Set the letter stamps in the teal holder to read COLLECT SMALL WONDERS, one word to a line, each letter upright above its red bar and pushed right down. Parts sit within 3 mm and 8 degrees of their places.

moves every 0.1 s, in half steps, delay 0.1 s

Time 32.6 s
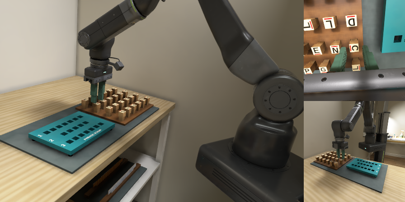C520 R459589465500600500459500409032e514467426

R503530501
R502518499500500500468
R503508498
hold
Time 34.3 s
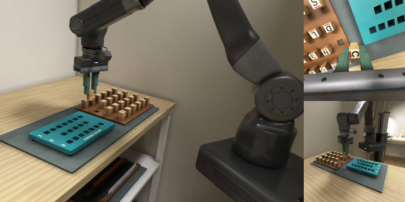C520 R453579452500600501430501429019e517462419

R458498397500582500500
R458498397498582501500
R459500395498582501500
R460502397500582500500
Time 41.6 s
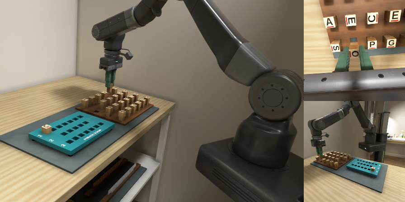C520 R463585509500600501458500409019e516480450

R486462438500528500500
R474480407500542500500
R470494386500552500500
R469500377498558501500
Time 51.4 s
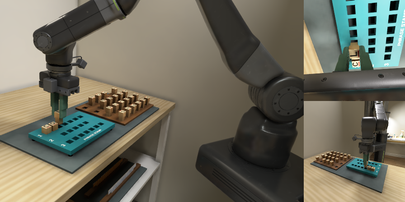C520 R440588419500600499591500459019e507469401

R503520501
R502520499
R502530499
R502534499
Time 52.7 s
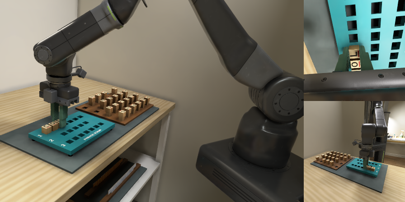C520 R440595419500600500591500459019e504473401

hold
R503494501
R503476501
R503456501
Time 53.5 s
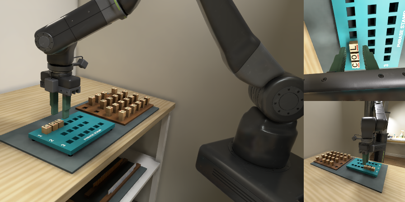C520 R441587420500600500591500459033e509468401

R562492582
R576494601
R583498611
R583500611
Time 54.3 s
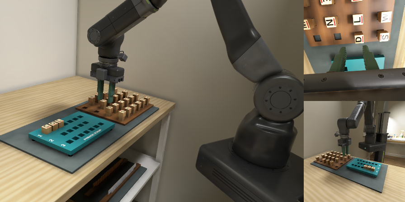C520 R470586461500600499591500459033e522460423

R525516532
hold
hold
R502498499
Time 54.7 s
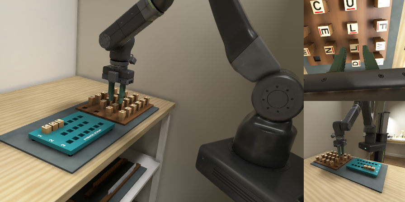C520 R476589469500600499591500459033e522461429

R503502501
R502516499
R502530499
R502528499
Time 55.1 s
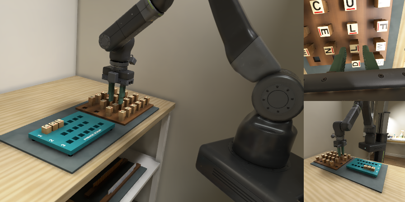C520 R476591469500600500591500459033e522462429

R502518499501500502467
R503508498
R504502500500500500500
R503498501
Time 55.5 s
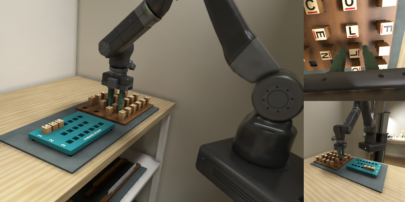C520 R476595469499600500591501459033e519464430

hold
hold
R502496499
R502478499
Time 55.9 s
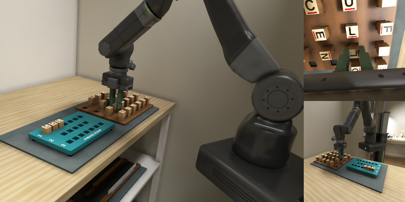C520 R476595469500600500591500459019e519464431

R502456499
R500436496
R495432489
R482444471
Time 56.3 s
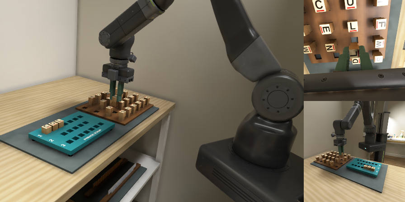C520 R475585469500600500591500459019e523460428

R464464452
R447482427
R433492410
R427498400
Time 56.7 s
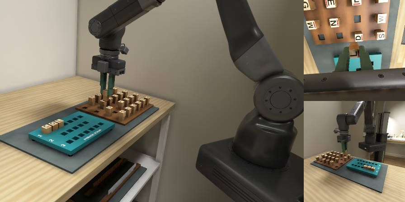C520 R466579457500600500591500459019e524457421

R427500400
R428504399
R431508404
R443518422
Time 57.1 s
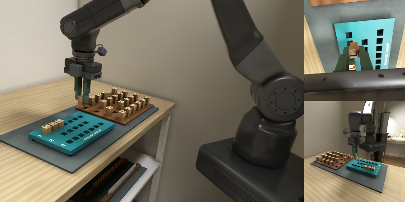C520 R450580435500600500591500459019e517460410

R460520445
R481514470
hold
hold
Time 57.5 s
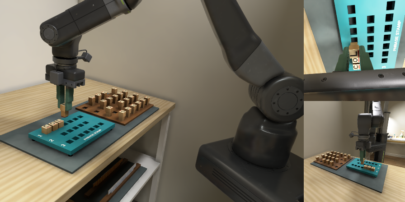C520 R442583425500600500591500459019e511465403

hold
hold
hold
R503514501
R503530501
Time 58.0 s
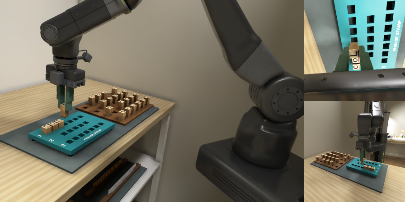C520 R442583425500600500591500459019e511465403

R503532501
R503524501
R503520501
R502518499
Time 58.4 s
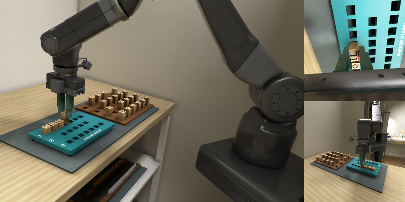C520 R442590425500600500591500459019e508468404

R502522499
R502530499
R502534499
R502532499
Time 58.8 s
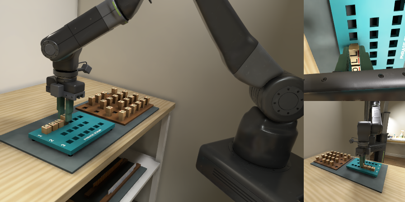C520 R442593425500600500591500459019e506470404

R503524501
R503518501
hold
hold
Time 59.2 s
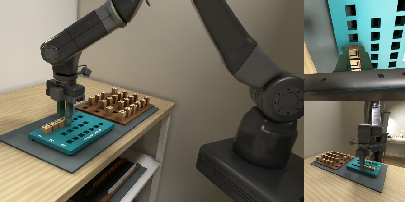C520 R442595425500600500591500459019e505472404

R502508499500500500510
R502500499500500500514
hold
R503498501
hold
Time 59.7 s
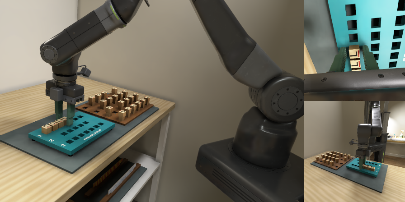C520 R442596425500600500591500459033e505472404

R503492501
R502474499
R502456499
R504454502
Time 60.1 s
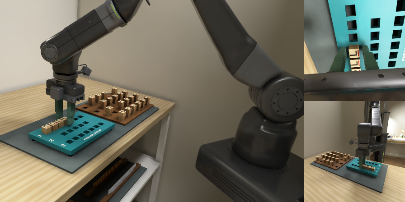C520 R442594425500600500591500459033e506471404

R506464510
R515474531
R524482553
R536490579
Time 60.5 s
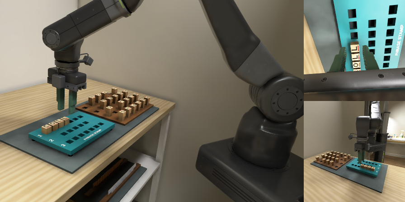C520 R443586428500600500591500459033e510466405

R544496598
R548500605
R549500606
R547498607
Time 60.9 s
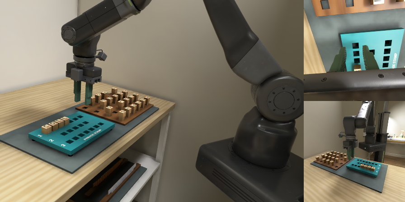C520 R452585448500600500591500459033e514464416

R547498607
R546504606
R546510601
R539518584
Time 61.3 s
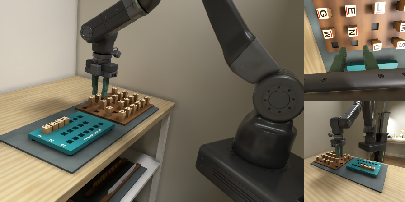C520 R462585471500600500591500459033e517465429

R529522560
R515516531
hold
hold
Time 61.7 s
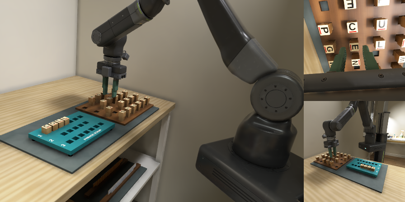C520 R467589485500600500591500459033e518469437

hold
R502516499
R503530501
R503530501
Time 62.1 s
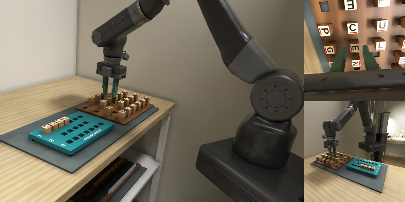C520 R467590485500600500591500459033e517469437

R503518498500500500467
R503508498
hold
hold
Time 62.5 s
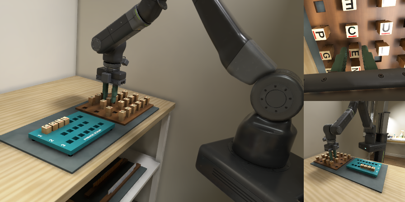C520 R468595485500600500591500459020e516472438

R502494499
R502478499
R502456499
R502438499500502500500
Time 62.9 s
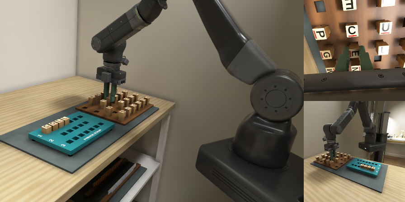C520 R467594485500600500591500459019e516471438

R501430494500508500500
R495444484500526500500
R490464473500546500500
R484482460500566500500
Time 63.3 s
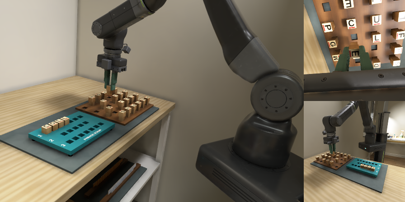C520 R467581483500600500587500451019e521465434

R481492448500582500500
R481498444500590500500
R481500444500592500500
R480498446500592500500
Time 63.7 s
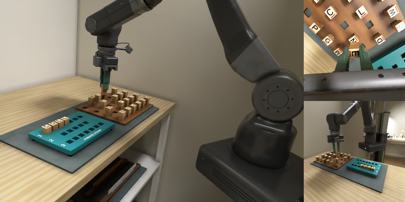C520 R463579473500600501547500412019e520463428

R480498446498592501500
R479498445498592501500
R479498445500592500500
R479498445500592500500
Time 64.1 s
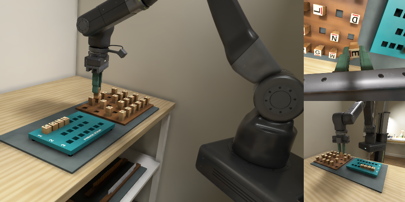C520 R458579461500600500480500402019e518462422

R479498445500592500500
R479498445500592500500
R480498446500592500500
R482498445498594501500
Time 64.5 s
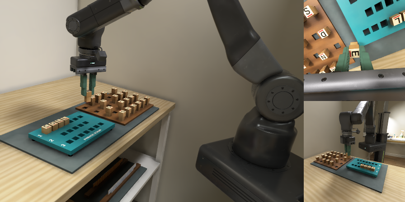C520 R452579449501600500423501436019e516462416

R481500444499594503500
R479504445501592502500
R481508448500588500500
R485516458500572500500
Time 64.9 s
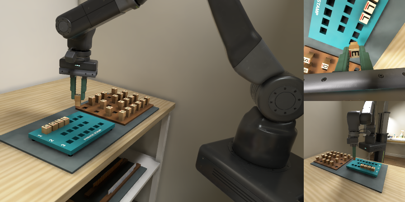C520 R448579437500600500400500500019e515463410

R490520469498554501500
R495514484498530501500
hold
R502498499
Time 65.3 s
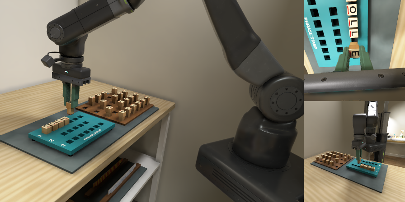C520 R445583431500600499409501540019e512465407

hold
R502500499
R503514501
R503528501
R503530501
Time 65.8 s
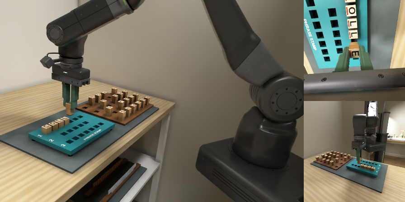C520 R445584431500600499409501541019e511466407

R503524501
R504520500503500501500
R503520501
R502522499
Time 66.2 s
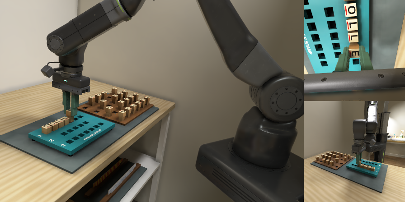C520 R445590431500600500409500540019e508468407

R503532501
R503534501
R504532500
R504526500
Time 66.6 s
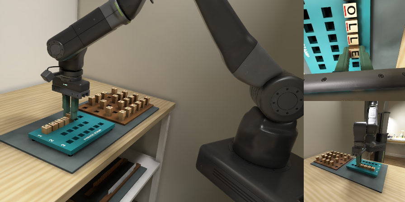C520 R445594431500600501409500540019e507470407

R503522501
hold
hold
R502508499499500498510
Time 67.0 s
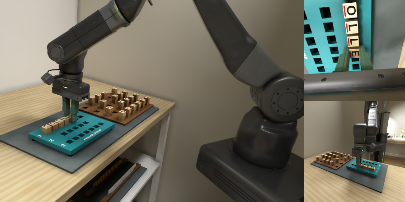C520 R445595431500600500409500540019e506471407

R502502499499500498514
R502500499
hold
hold
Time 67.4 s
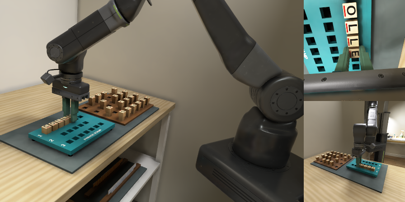C520 R445595431501600500408500540019e506471407

R504494500
R504474500
R503456501
R502454503500498500500
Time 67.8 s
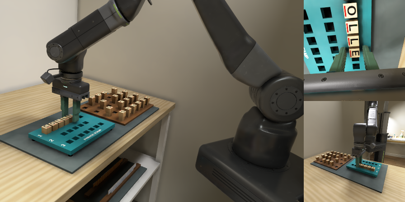C520 R445594431501600500408501540033e507470407

R508464512500492500500
R516474533500478500500
R527482554500462500500
R538490582500442500500
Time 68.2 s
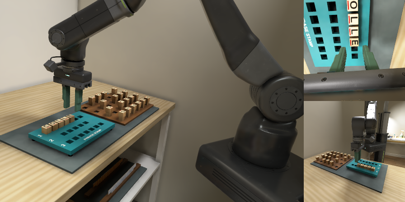C520 R446586434501600500406501533033e511466408

R545496604500426500500
R550498615500420500500
R552498614500418500500
R550498613500416500500
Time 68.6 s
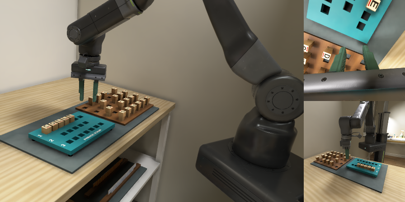C520 R455585455500600500401500483033e515464420

R550500613500416500500
R552504614501418502500
R551510610501422502500
R540518588502434499500
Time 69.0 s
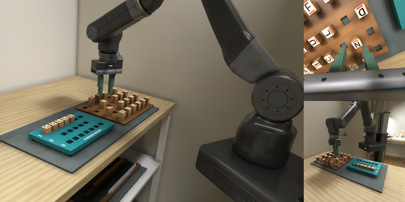C520 R466585480500600500429500429033e519466433

R528522563502452499500
R516514533502474499500
hold
R502500499
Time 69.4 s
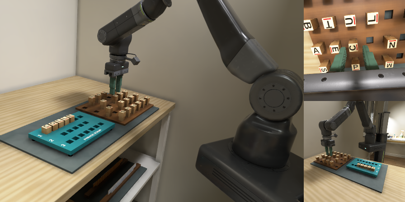C520 R472589494500600500459500409033e520470442

hold
hold
hold
R502516499
